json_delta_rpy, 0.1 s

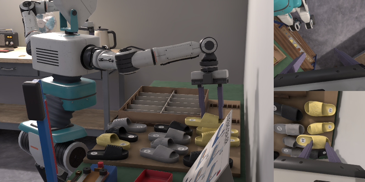R 81 -791 148, -8 -15 -98, 35 -93 12, 53. L 393 272 250, 0 0 -100, 0 100 0, 128. Base. Camera -1180 -1549 626, 72 65 -26, 66 -75 -1

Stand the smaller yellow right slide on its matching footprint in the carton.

{"right": {"position": {"x": 14.9, "y": 22.7, "z": 0.1}, "rotation": {"roll": 0.1, "pitch": 0.0, "yaw": 0.2}, "grip": 0.37}}
